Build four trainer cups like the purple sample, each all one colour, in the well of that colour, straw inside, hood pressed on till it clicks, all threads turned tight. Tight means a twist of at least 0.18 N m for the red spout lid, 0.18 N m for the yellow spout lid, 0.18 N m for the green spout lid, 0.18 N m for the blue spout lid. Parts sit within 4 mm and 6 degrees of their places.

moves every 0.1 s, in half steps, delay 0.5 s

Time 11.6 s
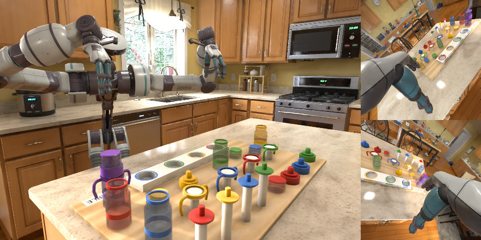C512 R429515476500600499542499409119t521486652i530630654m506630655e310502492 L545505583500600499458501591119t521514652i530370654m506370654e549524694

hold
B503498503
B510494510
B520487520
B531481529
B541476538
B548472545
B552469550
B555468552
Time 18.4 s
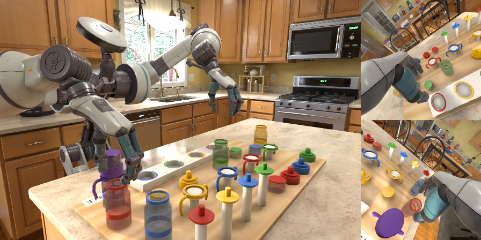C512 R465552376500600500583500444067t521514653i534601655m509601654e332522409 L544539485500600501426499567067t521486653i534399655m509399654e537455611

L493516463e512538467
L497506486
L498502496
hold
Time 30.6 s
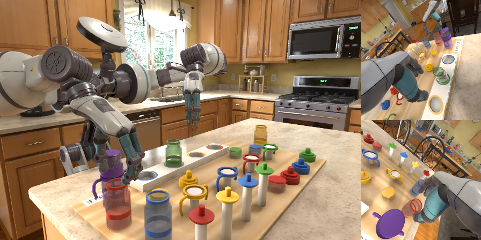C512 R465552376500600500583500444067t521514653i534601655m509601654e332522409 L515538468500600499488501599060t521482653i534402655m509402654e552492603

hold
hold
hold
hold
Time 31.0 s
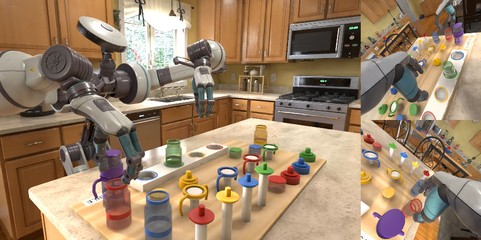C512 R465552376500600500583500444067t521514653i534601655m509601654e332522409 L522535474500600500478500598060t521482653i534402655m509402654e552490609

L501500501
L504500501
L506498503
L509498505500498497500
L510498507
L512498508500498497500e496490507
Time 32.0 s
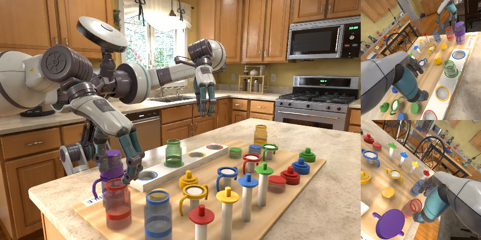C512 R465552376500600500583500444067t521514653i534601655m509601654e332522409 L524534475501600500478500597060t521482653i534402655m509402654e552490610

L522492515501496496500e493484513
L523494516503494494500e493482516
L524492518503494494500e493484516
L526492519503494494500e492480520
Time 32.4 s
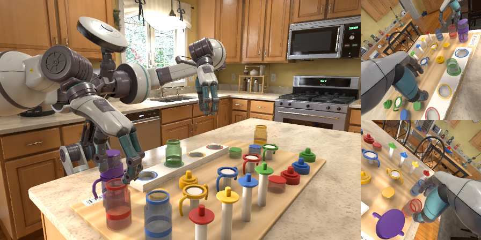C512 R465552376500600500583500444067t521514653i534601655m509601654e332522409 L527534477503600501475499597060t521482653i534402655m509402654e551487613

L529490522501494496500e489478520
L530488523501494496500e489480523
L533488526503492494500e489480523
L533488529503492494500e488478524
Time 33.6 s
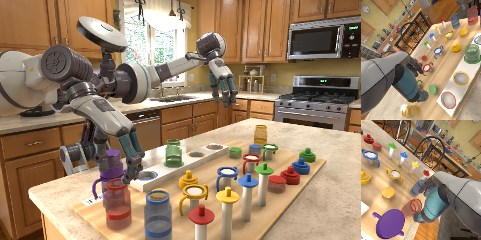C512 R465552376500600500583500444067t521514653i534601655m509601654e332522409 L546527492514599506461500592060t521482653i534402655m509402654e544475628

L541482547500488494500e480484539
L538482550501488496500e478484540
L539480551501488496500e477484539
L540482554501488496500e477488539
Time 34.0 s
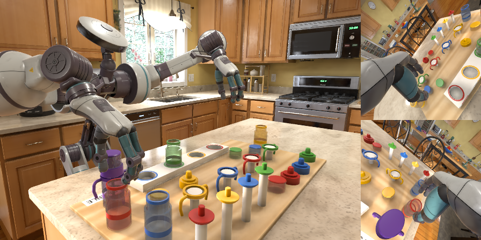C512 R465552376500600500583500444067t521514653i534601655m509601654e332522409 L554523500517598509454500589060t521482653i534402655m509402654e541470635

L538480556500486494500e477490542
L537482557500486494500e477492542
L535484559500486497500e477496542
L534484560500486497500e476496540
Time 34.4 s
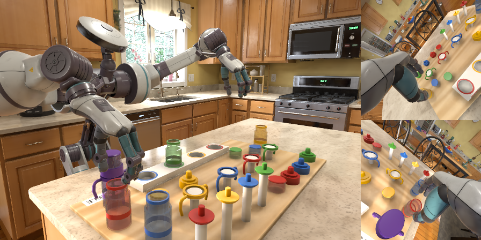C512 R465552376500600500583500444067t521514653i534601655m509601654e332522409 L563519511519598510446502584060t521482653i534402655m509402654e536468644

L534486560500486497500e476498540
L533488561499488499500e474500542
L530490562499488499500e476504543
L528490563497486500500e476506543
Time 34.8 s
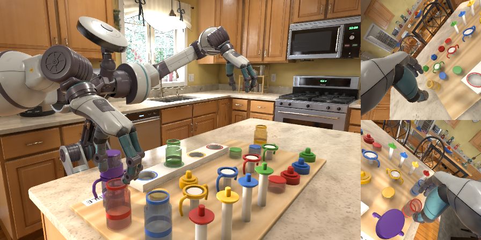C512 R465552376500600500583500444067t521514653i534601655m509601654e332522409 L571516523521597512438504579060t521482653i534402655m509402654e531466653

L527492562497486500500e476508540
L526494560497488500500e477512539
L524498559497488500500e477514539
L523500557496488502500e478516537
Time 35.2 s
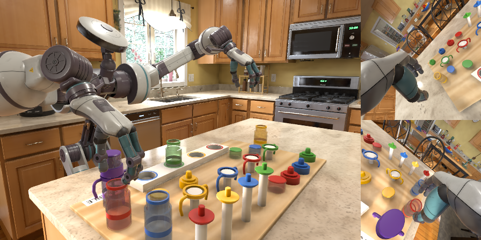C512 R465552376500600500583500444067t521514653i534601655m509601654e332522409 L578513536521597512431506572060t521482653i534402655m509402654e526467663

L520504558497488503500e480518536
L518504556497488503500e481520534
L518508553497488503500e482522533
L515510551494490503500e481524532
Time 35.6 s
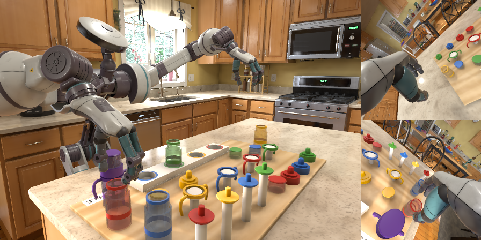C512 R465552376500600500583500444067t521514653i534601655m509601654e332522409 L584511549519597511425508565060t521482653i534402655m509402654e521470672

L514512546494492503500e482526530
L512514542496492504500e488530527
L509516539496492504500e489528523
L508518535496492504500e489528523
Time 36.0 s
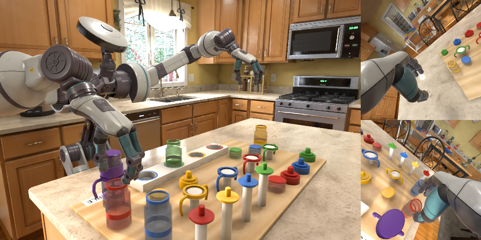C512 R465552376500600500583500444067t521514653i534601655m509601654e332522409 L588512561516598509419508558060t521482653i534402655m509402654e517476680

L509520531494492506500e491530521
L508522527494494506500e493532519
L506522522494496506500e495534517
L505522518494496506500e498536514
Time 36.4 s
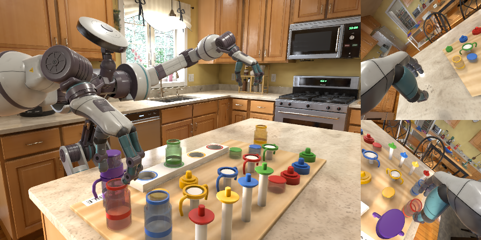C512 R465552376500600500583500444067t521514653i534601655m509601654e332522409 L591515571513599506415508553060t521482653i534402655m509402654e514483686

L503524514494496506500e500534508
L502526510496496504500e502534507
L500524506496498504500e504534504
L500524500494500506500e507536501
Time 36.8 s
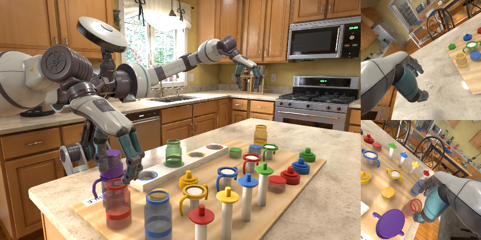C512 R465552376500600500583500444067t521514653i534601655m509601654e332522409 L592520577509600501413507548060t521482653i534402655m509402654e513490690

L500524497494500506500e508536500
L501524493494500506500e510536498
L500522489496500504500e513536495
L497522486496502504500e513538495
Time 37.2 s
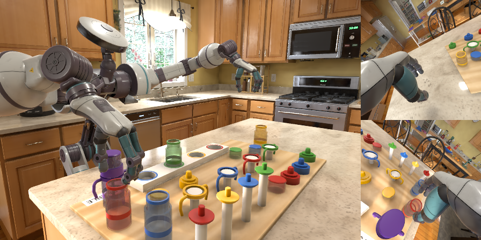C512 R465552376500600500583500444067t521514653i534601655m509601654e332522409 L593525580505600498411506546060t521482653i534402655m509402654e513498692

L495518482496502504500e515532490
L497518480496502504500e515528490
L497520477497504506500e517526488
L497514475497504503500e517520485
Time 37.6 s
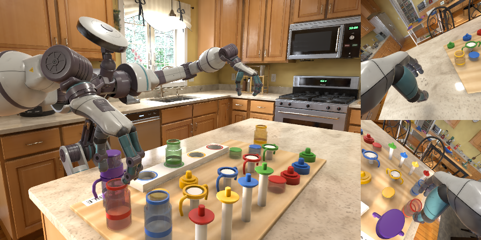C512 R465552376500600500583500444067t521514653i534601655m509601654e332522409 L593530579501600493411504546060t521482653i534402655m509402654e515505692

L494514472497504503500e519520485
L494512472497504503500
L495510470497504503500
L494508469499506501500
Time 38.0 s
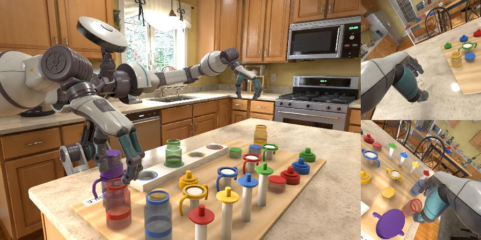C512 R465552376500600500583500444067t521514653i534601655m509601654e332522409 L592534574497599490412502547060t521482653i534402655m509402654e517511690

L492506468499506501500e519514480
Re497496500 L492506468499506501500e518508481
Re497498500 L494504469e518504481
Re499500499 L492504468501504501500e519504480
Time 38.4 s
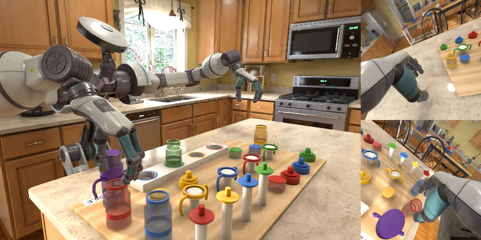C512 R465552376500600500583500444067t521514653i534601655m509601654e332522409 L590537568495599489413501550060t521482653i534402655m509402654e521515687

L491502469501506501500e519504480
L491500466500506500500e519502480
L492498468500506500500e519498480
L492498470501506499500e517496483
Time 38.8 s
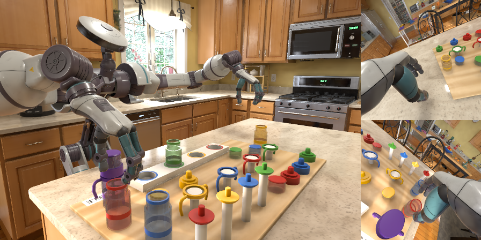C512 R465552376500600500583500444067t521514653i534601655m509601654e332522409 L589538562493599488415500553060t521482653i534402655m509402654e525518683

L491496472501506499500e515494484
L491496472501504499500e515492481
L492494473501504499500e515492481
L491496475501504499500e514492483
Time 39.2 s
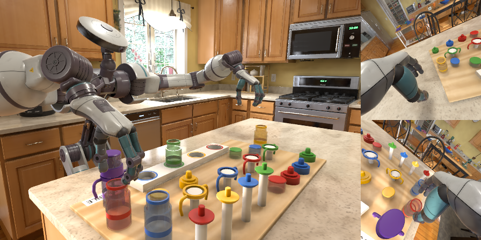C512 R465552376500600500583500444067t521514653i534601655m509601654e332522409 L587539555492599489417500556060t521482653i534402655m509402654e529518678

L494494478501504499500e512492484
L494492478501504499500e514490483
L492492479503504497500e512490484
L492494479503504497500e512488484
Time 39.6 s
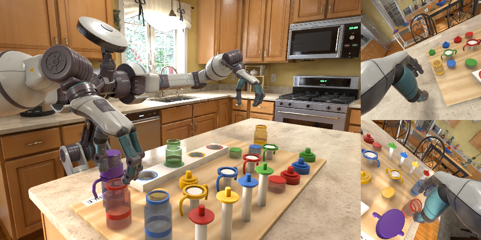C512 R465552376500600500583500444067t521514653i534601655m509601654e332522409 L585538549493599490420500559060t521482653i534402655m509402654e532517674

L492494482503504497500e510488487
Re500500500 L494494483504504498500e508486486
L495494485e507486484
L497492486501502499500e507488487
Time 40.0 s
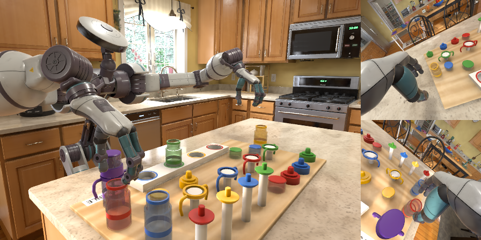C512 R465552376500600500583500444067t521514653i534601655m509601654e332522409 L584536544494599492421500562060t521482653i534402655m509402654e535515670

L495492487503504497500e504488490
L495492487e505486489
L495494487503502497500e505486489
L496494490
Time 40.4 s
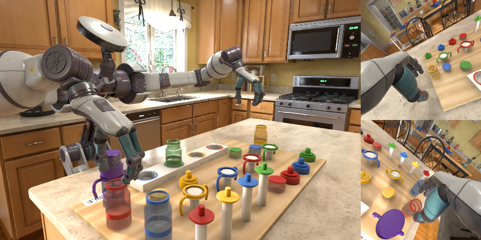C512 R465552376500600500583500444067t521514653i534601655m509601654e332522409 L582535540495600495423499564060t521482653i534402655m509402654e537512667

L497494492501502499500
L498494493501502499500
L498494493503502497500e503490494
L497496494e500484497
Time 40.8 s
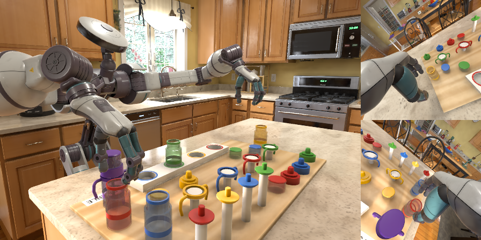C512 R465552376500600500583500444067t521514653i534601655m509601654e332522409 L582533537496600497424500565060t521482653i534402655m509402654e538509665

L497494494501500499500
L497496494501500499500
L498496496
L500498497501502499500
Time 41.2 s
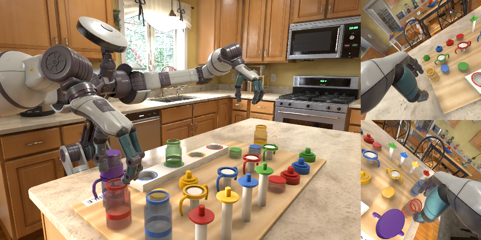C512 R465552376500600500583500444067t521514653i534601655m509601654e332522409 L581532536498600498425500566060t521482653i534402655m509402654e539508663

L500498497
hold
hold
L500498500
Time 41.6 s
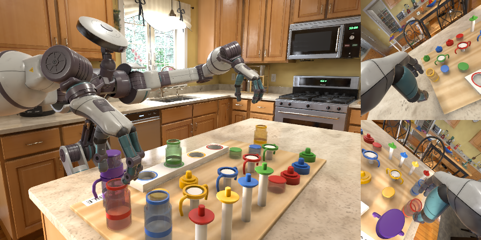C512 R465552376500600500583500444067t521514653i534601655m509601654e332522409 L580531535499600499425500567060t521482653i534402655m509402654e539506662

hold
hold
R500502500
R500516500499498499500t500504500i500496500m500496500
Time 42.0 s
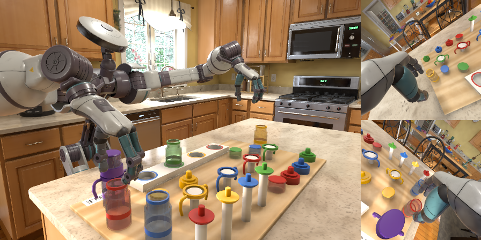C512 R465552376500600500583500444067t521514653i534601655m509601654e332522409 L580531534500600500426500567060t521482653i534402655m509402654e539506662

R500530500t500505500i500495500m500495500
R500540500i500495500m500495500
R500542500t500504500i500495500m500495500
R500534500t500504500i500495500m500495500
R499522501t500504500i500495500m500495500
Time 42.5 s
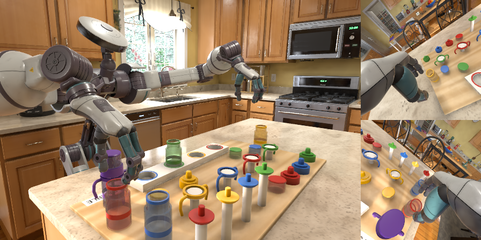C512 R465552376500600500583500444066t521515653i534601655m509601654e332522409 L580531534500600500426500567060t521482653i534402655m509402654e539505662

R500510500t500504500i500495500m500495500
Rt500504500i500495500m500495500
R500500500t500504500i500495500m500495500
Rt500499500i500495500m500495500
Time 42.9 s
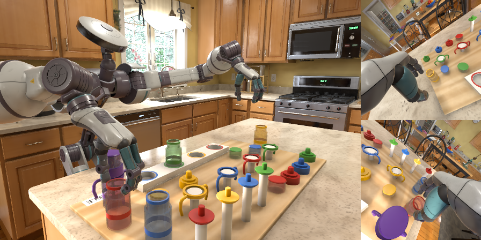C512 R465561376500600499583500445054t522520653i534594655m509594654e330525409 L580531534500600500426500567060t521482653i534402655m509402654e539506662

Rt500504499i500498499m500498499
Rt501514498i499495499m500495498
Rt502524495i499492498m500492497
Rt502525495i499490498m500489497
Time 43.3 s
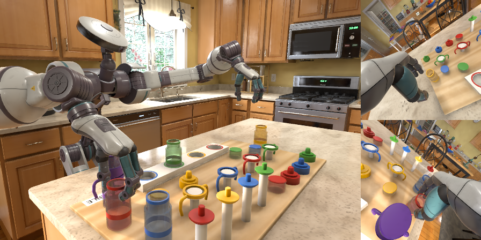C512 R465563376500600499583499445044t522524653i534588655m509588655e330525410 L580531534500600500426500567060t521482653i534402655m509402654e539505662

R500496500i499488498m500487496 L501500499t500502500i500498500m501498500
R501478501i499488497 L507502490t500503500i500496500m501496500e504492490
R503456503m499486495 L514508477t500503500i500497500e508488483
R504426507i498488497 L522526463
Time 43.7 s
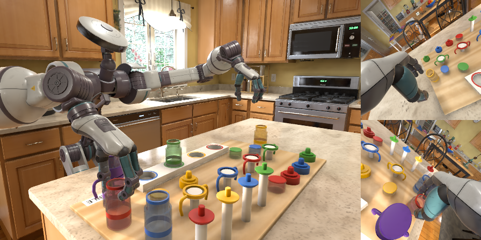C512 R465563376500600499583499445041t522525653i534586655m509587655e330525410 L580531534500600500426500567060t521482653i534402655m509402654e539506662

R509406514 L529548453
R518396525e534466491 L534560447
R525400540e537462491 L536564448500500497500
R534410557 L531560453
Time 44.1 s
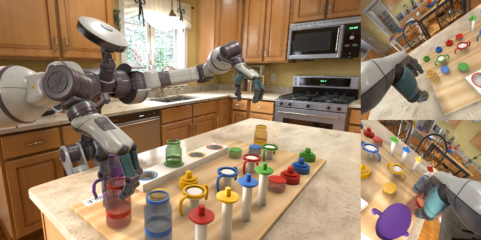C512 R465560376500600499583499445040t522527653i534586655m509588655e331524409 L581531533500600500426500567065t521484653i534399655m509399654e540504660

R543424571 L526552458
R550444584 L518540470
R553458589 L512526481
R556474595e565480493 L505512491
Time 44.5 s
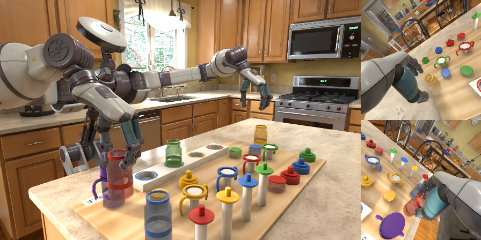C512 R468540380501600499583499445040t522526653i534586655m508587655e337518408 L588541522500600500426499567067t521485653i534399655m509398654e545505650

R558484596e566482494
R558496599e569486497 Le497500503
R556504598e575488500
R558510596e574490501
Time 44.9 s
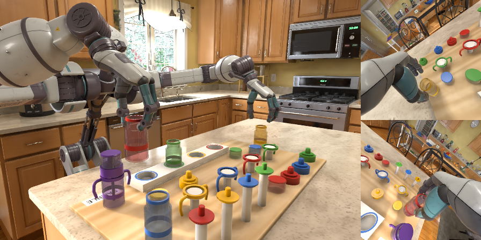C512 R477526396501600499583499445040t522526653i534586655m508587655e349514405 L593551515500600501426500567067t521485653i534399655m509398654e547507644

R558518596e579494504
R558518596
R558518596
R558526596
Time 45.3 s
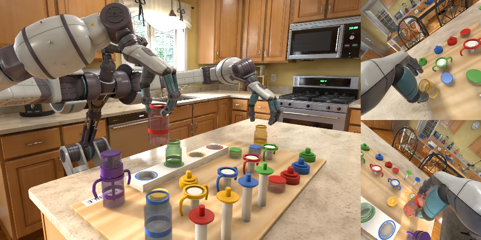C512 R489523417501600499583499445040t522526653i534586655m508587655e364510405 L593551514501600500426501567067t521485653i534399655m509398654e547507644

R556526595e590494519
R556526595e585494521
R556524595e591500526
R556528595e593504530
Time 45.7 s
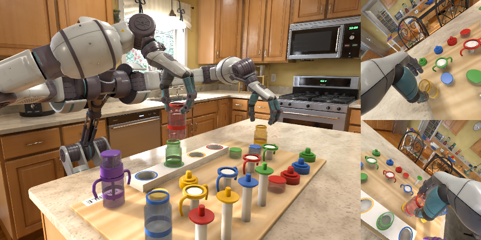C512 R502526437500600499583499445040t522526653i534586655m508587655e382509406 L593551514501600500426501567067t521485653i534399655m509398654e548507644

R555530593e591504535
R555530593e592504540
R555534593e589508543
R553538592e587510547
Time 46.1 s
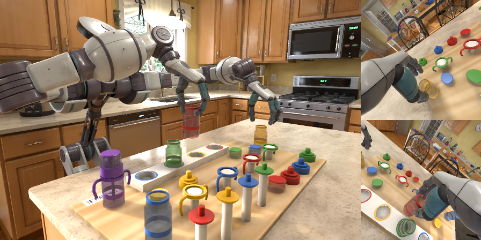C512 R514532458501600499583499445040t522526653i534586655m508587655e401509410 L593551514501600500426501567067t521485653i534399655m509398654e548507644

R553544589e582514547
R546548580e570518545
R538548564e556518540
R524540542
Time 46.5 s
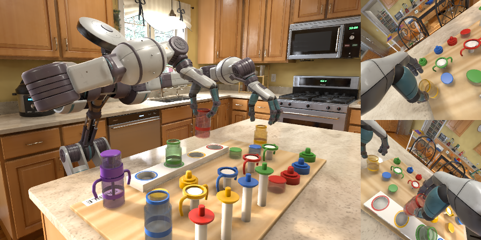C512 R526538478500600499583499445040t522526653i534586655m508587655e421510418 L593552514501600500426501567067t521485653i534399655m509398654e548507644

R512532520
R503518506
hold
hold
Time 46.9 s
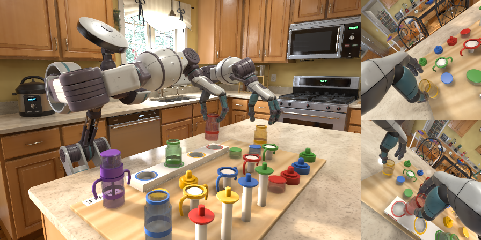C512 R536548496500600499583500445040t522526653i534586655m508587655e436513428 L593552514501600500426501567067t521485653i534399655m509398654e548507644

hold
R497508503497500497500
R494516506493500496500
R494526506494500497500
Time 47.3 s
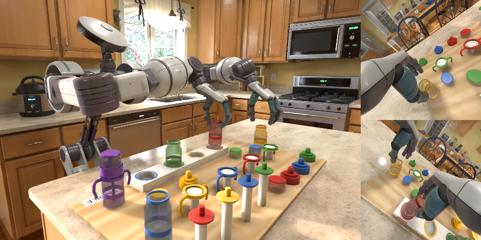C512 R539554500501600500583499445040t522526653i534586655m508587655e438516430 L593552514501600500426501567067t521485653i534399655m509398654e547507644

R497530503
R500528500
R500522497
R499516499
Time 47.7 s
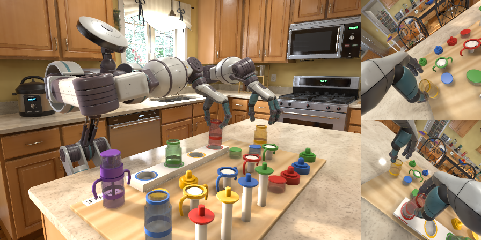C512 R539555500502600498584497445040t522526653i534586655m508587655e438516430 L593552514501600500426501567067t521485653i534399655m509398654e547507644

R499510501
Re501494501
hold
hold
